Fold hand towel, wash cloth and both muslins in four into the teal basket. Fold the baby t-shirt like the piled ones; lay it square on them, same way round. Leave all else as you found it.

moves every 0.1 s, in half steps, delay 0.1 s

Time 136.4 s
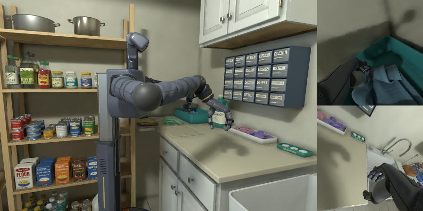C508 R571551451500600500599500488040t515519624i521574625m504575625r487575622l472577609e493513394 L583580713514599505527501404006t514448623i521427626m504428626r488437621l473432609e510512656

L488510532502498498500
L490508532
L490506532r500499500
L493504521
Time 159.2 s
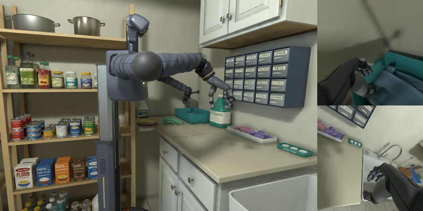C508 R571527451500600500599500488040t515519624i521574625m504575625r487575622l472577609e493489394 L581561717507597524496525403036t515479625i521427625m504427625r487427622l473425609e506489657

L510484470488526501500
L510492470490528503500
L512498468492530503500
L514500466495532505500
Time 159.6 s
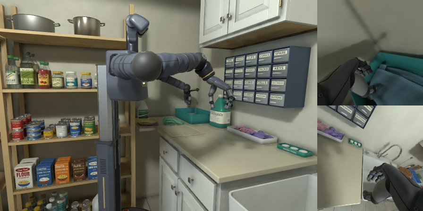C508 R571527451500600500599500488040t515519624i521574625m504575625r487575622l472577609e493489394 L583558710509598515476517405036t515479625i521427625m504427625r487427622l473425609e500486659

L514500466497532504500
L514500466497532504500
L514500466497532504500
L516502466497532506500
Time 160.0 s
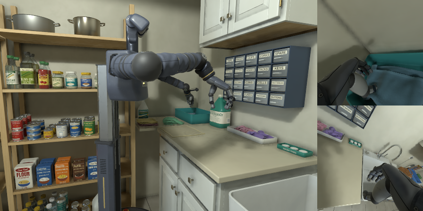C508 R571527451500600500599500488040t515519624i521574625m504575625r487575622l472577609e493489394 L586558703509599510453513413036t515479625i521427625m504427625r487427622l473425609e497484660

L518502468497532506500
L518502466497532504500
L518504466499530504500
L518504468499530504500
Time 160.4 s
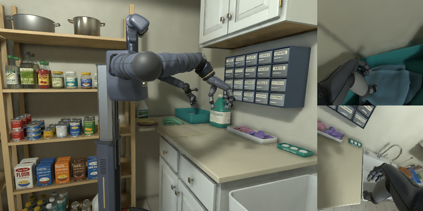C508 R571527451500600500599500488040t515519624i521574625m504575625r487575622l472577609e493489394 L590559695507600506433509426036t515479625i521427625m504427625r487427622l473425609e496484660

L518504468497530504500
L518506468497528504500
L518506468497528504500
L518506469497528504500
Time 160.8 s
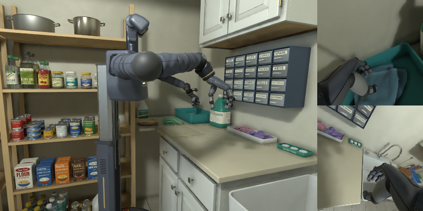C508 R571527451500600500599500488040t515519624i521574625m504575625r487575622l472577609e493489394 L594560688504600503418505443036t515479625i521427625m504427625r487427622l473425609e498484660

L519508471497526504500
L517508472498524502500
L517508474498522502500
L515508476499522504500
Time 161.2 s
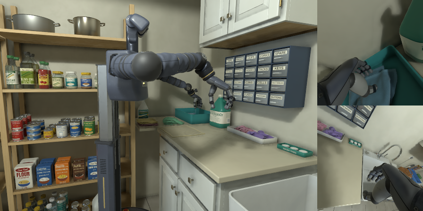C508 R571527451500600500599500488040t515519624i521574625m504575625r487575622l472577609e493489394 L598562681502600501409502459036t515479625i521427625m504427625r487427622l473425609e500486659

L513508478499520504500
L506506487
L501502496
hold
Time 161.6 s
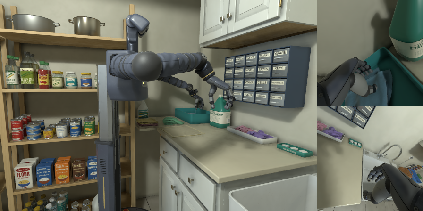C508 R571527451500600500599500488040t515519624i521574625m504575625r487575622l472577609e493489394 L600563678500600500405500469036t515479625i521427625m504427625r487427622l473425609e503487658

hold
L509510493
L518522486
L522532481
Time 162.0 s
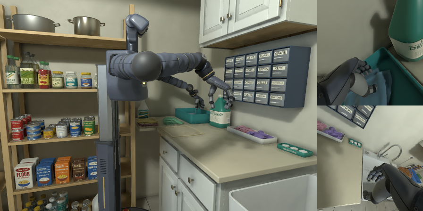C508 R571527451500600500599500488040t515519624i521574625m504575625r487575622l472577609e493489394 L601565677500600500405500469036t515479625i521427625m504427625r487427622l473425609e504487658

L520536483
L520540483
L518540486500502498500e529514486
L514542486
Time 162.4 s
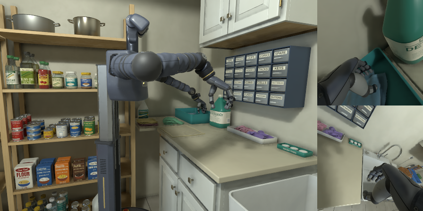C508 R571527451500600500599500488040t515519624i521574625m504575625r487575622l472577609e493489394 L606573673500600500405500469036t515479625i521427625m504427625r487427622l473425609e510491655

L511542491
L507546493
L503542496
L502538498
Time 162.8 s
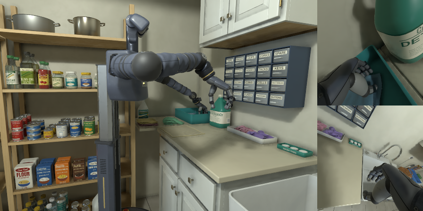C508 R571527451500600500599500488040t515519624i521574625m504575625r487575622l472577609e493489394 L608582671500600500405500470036t515479625i521427625m504427625r487427622l473425609e515495652

L502532500
L500520500
hold
hold
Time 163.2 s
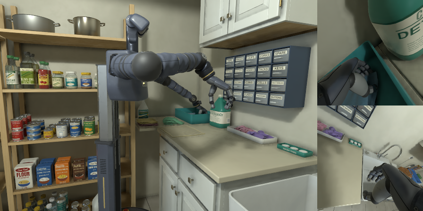C508 R571527451500600500599500488040t515519624i521574625m504575625r487575622l472577609e493489394 L608588671500600500405500470036t515479625i521427625m504427625r487427622l473425609e518499650

hold
L500500500
hold
L500502500
L500504500
L500506498
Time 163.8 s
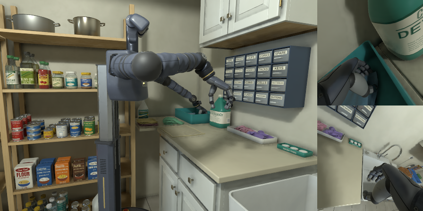C508 R571527451500600500599500488040t515519624i521574625m504575625r487575622l472577609e493489394 L608588671500600500405500470036t515479625i521427625m504427625r487427622l473425609e518499650

L500506498
L500506500
L500506500
L500506500
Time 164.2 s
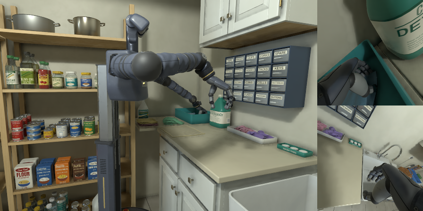C508 R571527451500600500599500488040t515519624i521574625m504575625r487575622l472577609e493489394 L609590671500600500405500470036t515479625i521427625m504427625r487427622l473425609e519500650

L500506500
L498506500
Lt500500499
L500508500
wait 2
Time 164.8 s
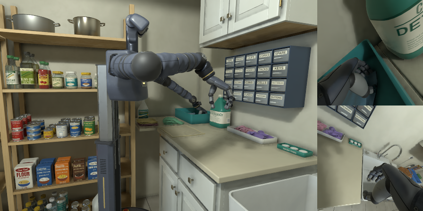C508 R571527451500600500599500488040t515519624i521574625m504575625r487575622l472577609e493489394 L609590671501600500405501470037t515479624i521427625m504428625r487427622l473425609e519500649

hold
Lt500498500i499501500r500506500l500505500
Lt500493500i499503500m500502500
L498508500
Li500503500l500502500
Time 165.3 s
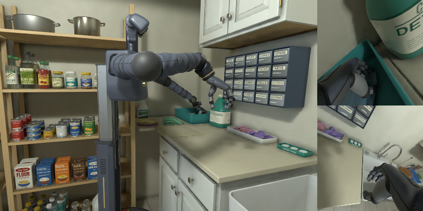C508 R571527451500600500599500488040t515519624i521574625m504575625r487575622l472577609e493489394 L609590671501600500405501470036t515479624i521428625m504428625r487431622l472429609e519500649

Lt501492499i500503500m500503500r500502500l500502500
Lt502482496i500509498m500507499r500502500l500502500
Lt503470491i500514496m500510498r500502500l500502500
Lt503470489i500515495m500511497r500503500l500503500
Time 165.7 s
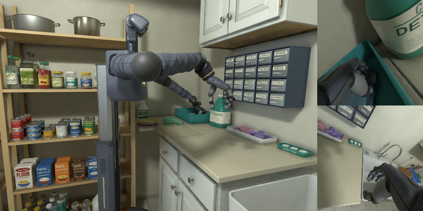C508 R570527451500600500599500488040t515519624i521574625m504575625r487575622l472577609e493489394 L608590671501600500405501470028t515474624i521433625m504429625r487433622l472432609e519500649

Lt502481492i500511497m500510498r500504500l500504500
L496506499i500510497m501509498r500504500l500504500
L496506499t502486494i499511497r500504500l500504500
Lt502485494i499513497m500506499r500504500l500504500
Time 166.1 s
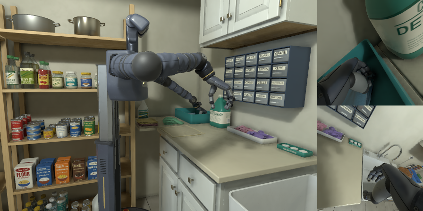C508 R571527451500600500599500488040t515519624i521574625m504575625r487575622l472577609e493489394 L609591671501600500405501470001t517456619i521440623m504439623r487437622l472436609e519501649

L498508498t502484493i499514496r500504499
Lt502483492m500507498r500504499l500503500
L496510500t502482491i500515495m501507498r500504500l500503500
Lr500503500
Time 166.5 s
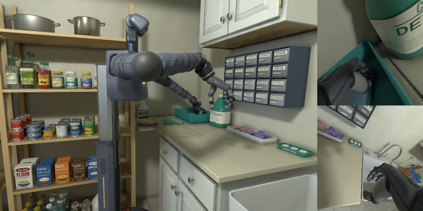C508 R571527451500600500599500488040t515519624i521574625m504575625r487575622l472577609e493489394 L609590671501600500405501470001t516456620i520440624m504441624r487441622l472440609e519501649

Lt502481491m500507498l500502500
Li499515495r500502500
Lt502480490i498516494m500507497l500501500
Lm500508497r500502500l500502500
Lt502479490
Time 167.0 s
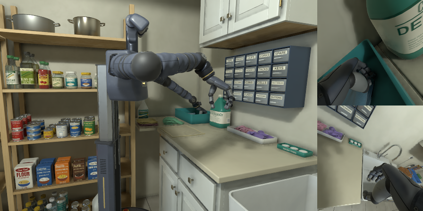C508 R571527451500600500599500488040t515519624i521574625m504575625r487575622l472577609e493489394 L609590671502600500405501470000t517457621i521441625m504442624r487445622l472443609e519501649

Li500517494
L493500505r500501500
L487482512
L484462518t502478489i499518493m501508497r500502500l500501500
